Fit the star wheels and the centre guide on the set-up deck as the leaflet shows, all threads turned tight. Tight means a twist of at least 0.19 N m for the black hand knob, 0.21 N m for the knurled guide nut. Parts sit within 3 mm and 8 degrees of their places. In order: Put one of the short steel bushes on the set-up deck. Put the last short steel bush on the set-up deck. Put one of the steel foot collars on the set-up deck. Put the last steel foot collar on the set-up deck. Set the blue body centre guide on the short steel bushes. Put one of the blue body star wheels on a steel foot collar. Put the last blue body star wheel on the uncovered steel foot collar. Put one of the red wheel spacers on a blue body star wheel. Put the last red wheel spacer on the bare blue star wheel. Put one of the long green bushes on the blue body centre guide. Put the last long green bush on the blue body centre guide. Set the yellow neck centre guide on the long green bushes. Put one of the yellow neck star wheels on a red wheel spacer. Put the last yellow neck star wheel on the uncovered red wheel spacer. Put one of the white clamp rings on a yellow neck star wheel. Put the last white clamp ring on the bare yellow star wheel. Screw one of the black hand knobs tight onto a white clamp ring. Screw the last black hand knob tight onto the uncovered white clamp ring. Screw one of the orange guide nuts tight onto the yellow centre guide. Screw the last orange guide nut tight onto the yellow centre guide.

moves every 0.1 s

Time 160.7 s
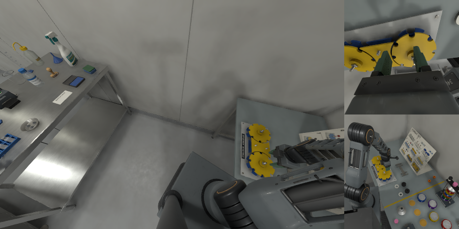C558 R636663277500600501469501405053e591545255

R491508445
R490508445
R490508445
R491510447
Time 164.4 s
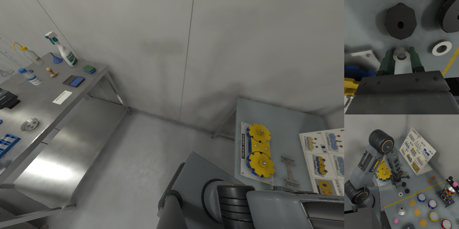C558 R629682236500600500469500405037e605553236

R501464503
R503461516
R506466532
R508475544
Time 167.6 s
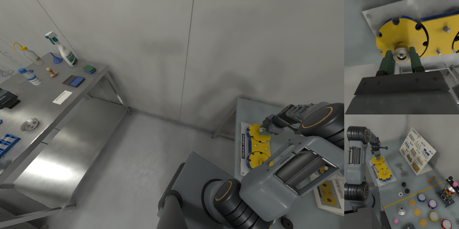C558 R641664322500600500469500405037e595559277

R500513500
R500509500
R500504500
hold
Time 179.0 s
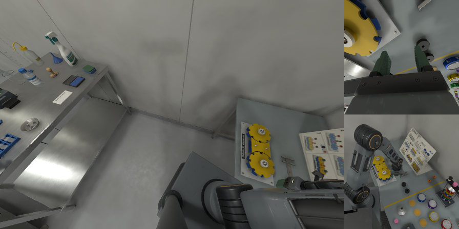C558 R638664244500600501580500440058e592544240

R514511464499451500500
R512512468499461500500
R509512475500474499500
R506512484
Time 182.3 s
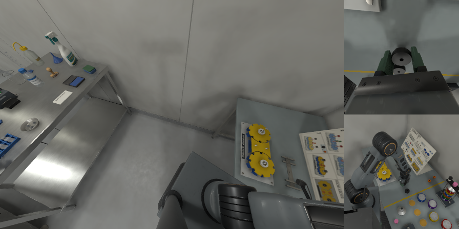C558 R644678229500600500600500494043e605553232

R500458521500491500500
R499465537500482500500
R499474549500472501500
R499481554501466501500
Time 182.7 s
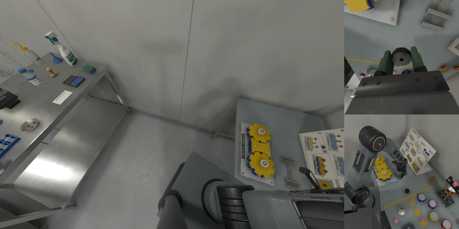C558 R643663242500600499598500518043e594545239

R499486556501465500500
R499488557501466500500
R498489558500466500500
R499489557501467500500
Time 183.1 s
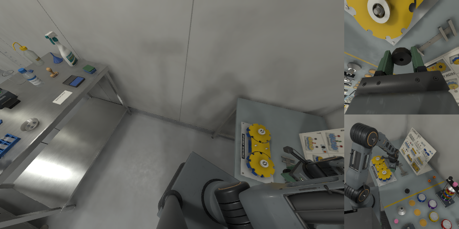C558 R643657262500600499582500558043e590543248

R499489557501467500500
R499489558501467501500
R498489558500467500500
R499489558501467500500
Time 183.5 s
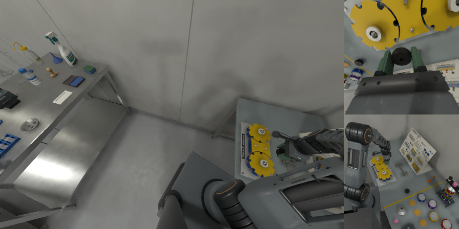C558 R642652289500600499541501591043e589545258

R499489557501466500500
R499490556501465501500
R499493554500466500500
R499496548501470500500
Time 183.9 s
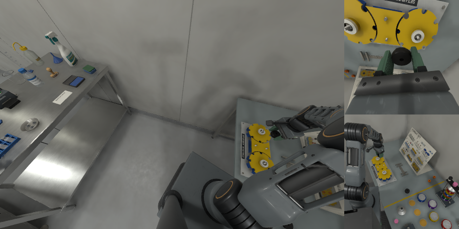C558 R641648312500600499493501600043e589549268

R499501534501481500500
R499505519501492500500
R500505507
hold
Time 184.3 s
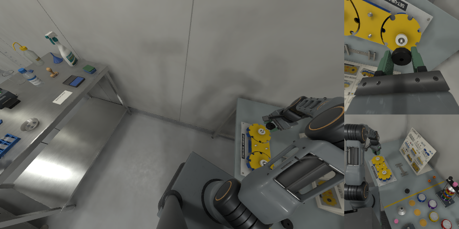C558 R641649322500600500475500597043e590553273

hold
hold
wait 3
R500507500
R500514500
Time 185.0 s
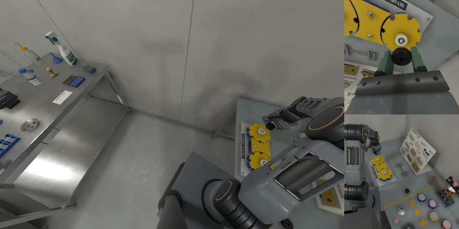C558 R641649322500600500476500597043e591553273

R500519500
R500519500
R499516499
R500512500
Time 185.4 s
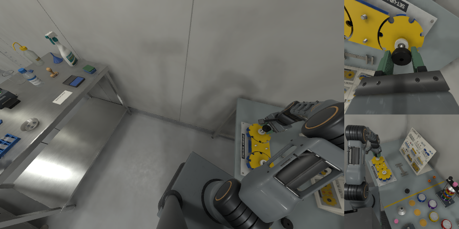C558 R641657321500600500475500597043e593556275

R500510500
R500509500
R500508500
R500507500
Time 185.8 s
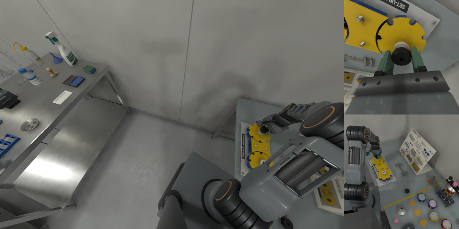C558 R641661322500600500475500597043e594558276

hold
hold
R500502500500524500500
R500502500499548500500
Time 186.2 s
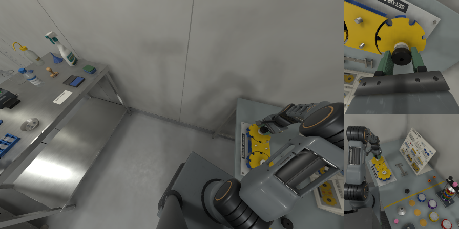C558 R641662322500600500478500598043e595558277

R500502499499559500500
R500502499499560500500
R500502499499560500500
R500502499499560500500
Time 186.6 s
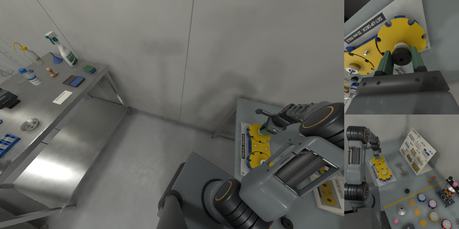C558 R641662322500600500556499583043e595558277

R500502499499560501500
R500502499499560501500
R500502499499561501500
R500502499499560501500
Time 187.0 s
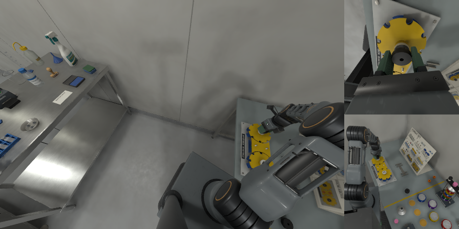C558 R641662322501600500600499501043e595558277

R500502499499560501500
R500502499499560501500
R500502499500560501500
R500502499500560501500
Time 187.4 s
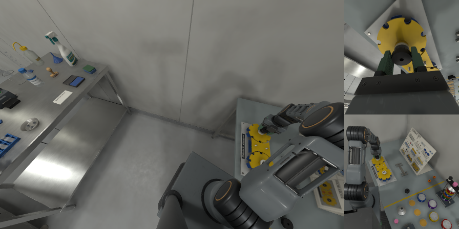C558 R641662322501600500568500426043e595558277

R500502499500561501500
R500502499500560501500
R500502499500560501500
R500501499500560501500
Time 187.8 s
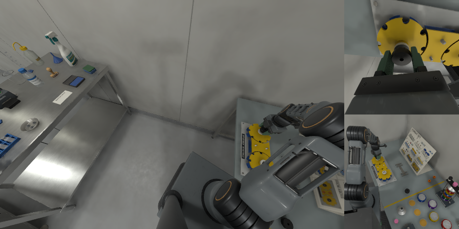C558 R641662322501600500500500400043e595558277

R500501499500560501500
R500501500500560500500
R500501500500560500500
R500501500500560501500
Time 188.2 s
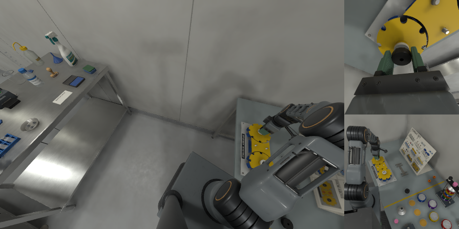C558 R641662322501600500424500435043e595558277

R500501499500560501500
R500501499499560500510
R500501499499560501508
R500501500500552501500
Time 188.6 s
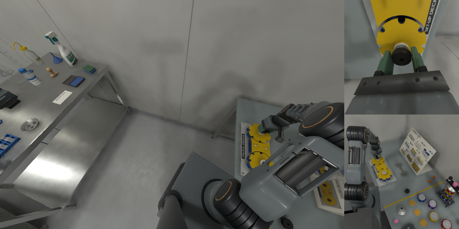C558 R641662321500600500403500524048e595559277

R500500500500512500500
R500500500500467500500
R500500500500443500500
R500500500501438500500
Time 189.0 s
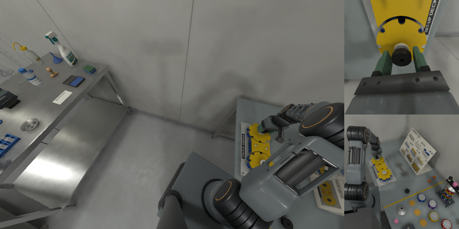C558 R641662321500600500400500502051e595559277

R500500500501437500500
R500500500501437500500
R500500500500437500500
R500500500500437500500
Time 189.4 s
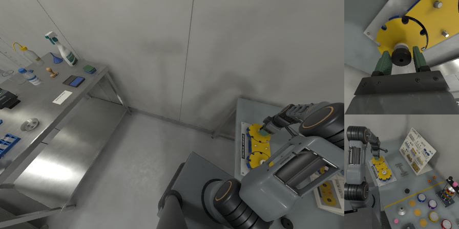C558 R641662321500600500437500423051e595559277

R500500500500438500500
R500500500501438500500
R500500500501438500500
R500499500500438500500
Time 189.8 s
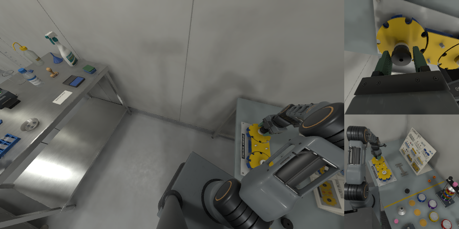C558 R641662321500600500520500402051e595558277

R500500500500438500500
R500500500500438500500
R500500500500438500500
R500500500500437500500
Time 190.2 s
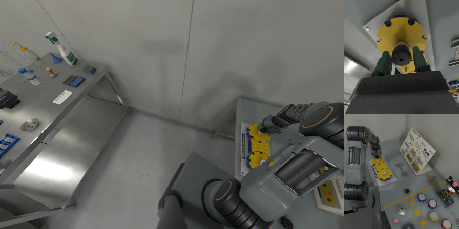C558 R641662321500600500589500454051e595559277

R500500500501437500500
R500500500501438500500
R501500500500438500500
R500500500500438500500
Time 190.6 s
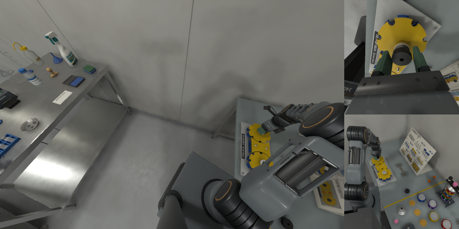C558 R641662321500600500592500540051e595559277

R500500500500437500500
R500500500501438500500
R500500500501437500500
R500500500500438500480
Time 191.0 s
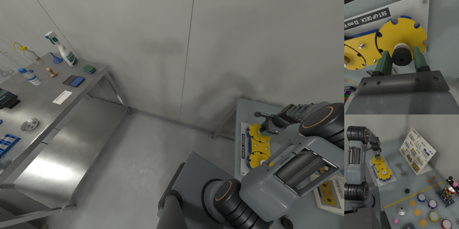C558 R641662321500600500525500597051e595559277

R500500500500439500500
R500500500500446500500
R500500500500487500500
R500499500500532500500
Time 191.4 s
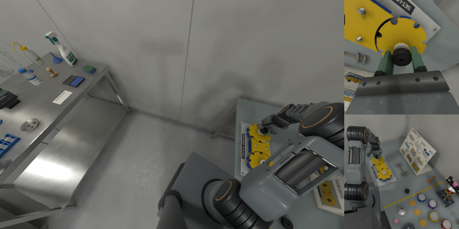C558 R641662321500600500464500593042e595559277

R500499500500557500500
R500499500500563500500
R500499499500563500500
R500499499499563500500
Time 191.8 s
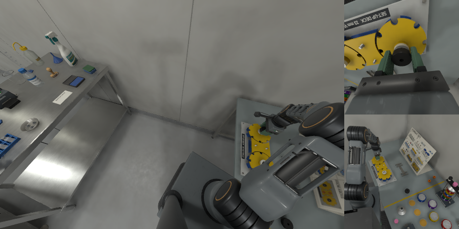C558 R641662322500600500546500589042e595559277

R500499499499562500500
R500499499499562500500
R500499499499562500500
R500499499499563500500
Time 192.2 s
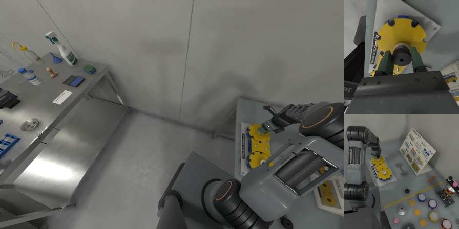C558 R641662322500600500598499520042e595559277

R500499499499563501500
R500499499499563501500
R500499499499562501500
R500499499499562501500
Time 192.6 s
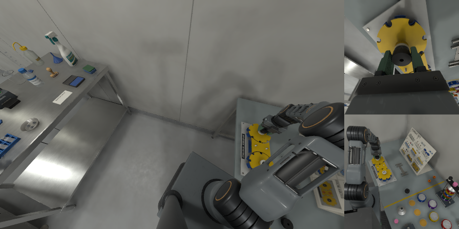C558 R641662321501600500583500445042e595559277

R500499499500562501500
R500499499500563500500
R500499499500563500500
R500499499500562500500
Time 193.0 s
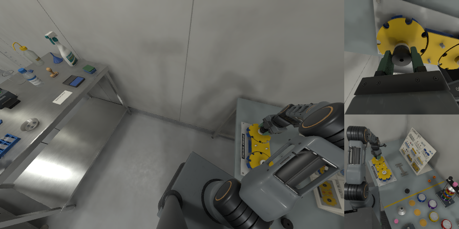C558 R641662321500600500498500400042e595559277

R500499499500562500500
R500499499500563500500
R500499499499562501500
R500499499499562501500
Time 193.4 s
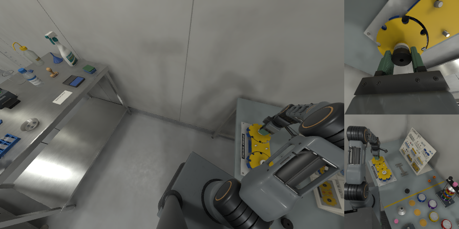C558 R641662321500600500421500439042e595559277

R500499499499562500500
R500499499499562500510
R500499499499563500509
R500498499499558501500
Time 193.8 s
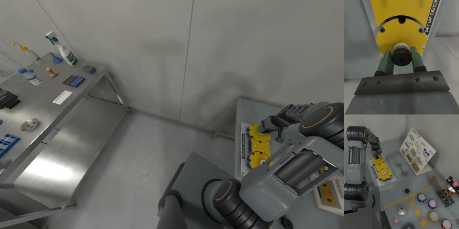C558 R641663321500600500401500512042e595559277

R500499500500537501500
R500500501500515500500
hold
hold
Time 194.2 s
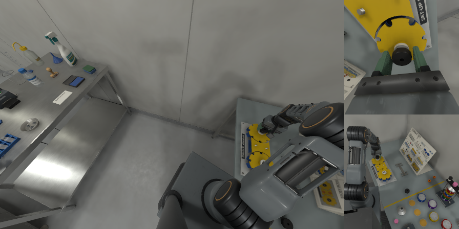C558 R641662322500600500416500554051e595559277

hold
hold
R500500500500475500500
R500500500500450500500
R500500500500439500500
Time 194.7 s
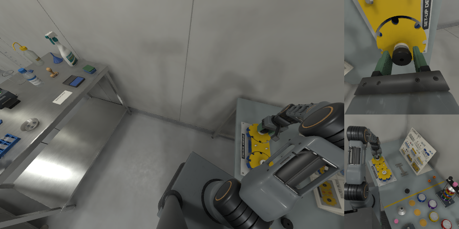C558 R641662322500600500403500523051e595559277

R500500500501438500500
R500500500501438500500
R500500500500437500500
R500500500500438500500
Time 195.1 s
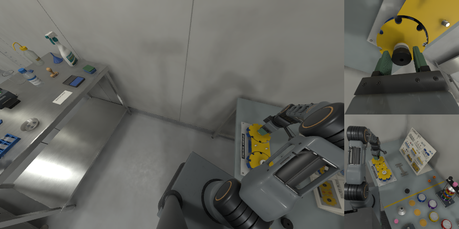C558 R641662322500600500415500448051e595559277

R500500500500438500500
R500500499501438500500
R500500500500438500500
R500500500500438500500
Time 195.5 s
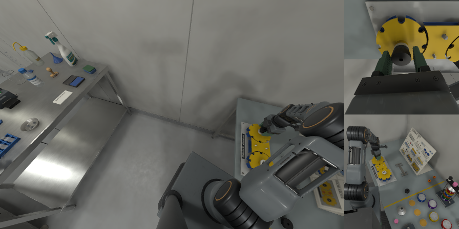C558 R641662321500600500497500400051e595559277

R500500500500437500500
R500500500500438500500
R500499500500437500500
R500500500500438501500
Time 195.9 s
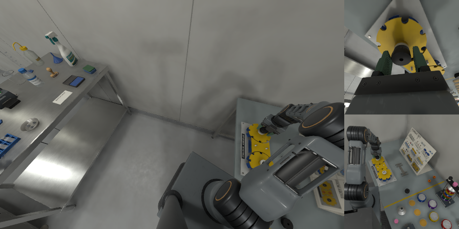C558 R641662322500600500577499436051e595559277

R500500500501438501500
R500500500501437500500
R500500500501438500500
R500500500500438500500
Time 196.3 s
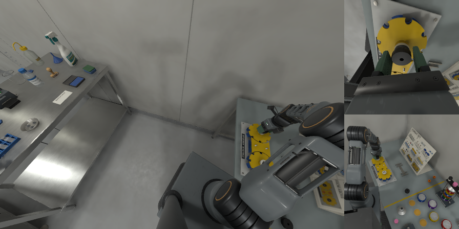C558 R641662322500600500598500519051e595559277

R500500500500437500500
R500500500500438500500
R500500500501438500500
R500500500501438500500
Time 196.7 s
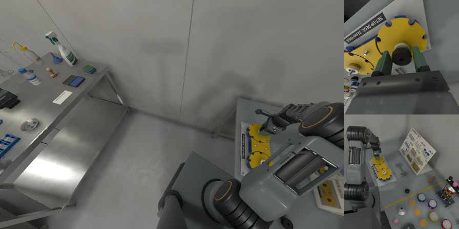C558 R641662322500600500546500589051e595559277

R500500500501438500480
R500499500500438500500
R500500500500446500500
R500500500500487500500
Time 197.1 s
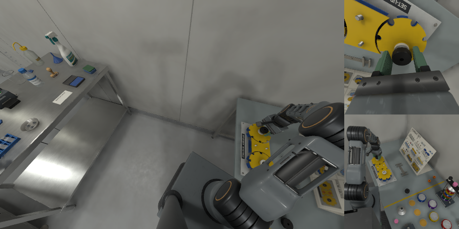C558 R641662322500600499464500593048e595559277

R500500500500532500500
R500500500500558500500
R500500500500562500500
R500500499500562500500
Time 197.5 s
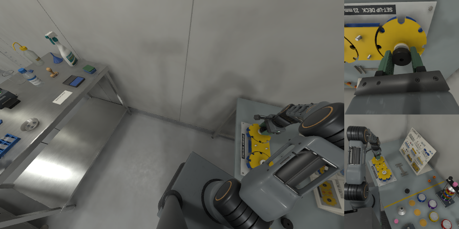C558 R641662322500600500525500597040e595559277

R500500499499563500500
R500499499499563500500
R500499499499562500500
R500499499499562500500
